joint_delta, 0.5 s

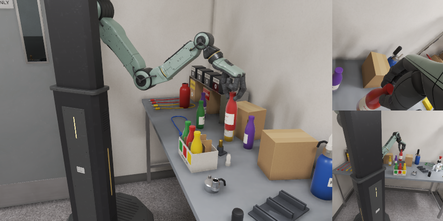R joints 94 34 96 -5 -90 7, 29 -681 303, -1 -6 -100, -23 -97 6, 15, tips 20 37 148, 31 71 149, 9 71 150, -14 52 67. Torso joints 757. Base. Camera -1008 -778 590, 88 34 -33, 36 -93 0

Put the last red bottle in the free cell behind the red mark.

R553409675484406508485t502524492i498490497m499488494r500500500 B500500500
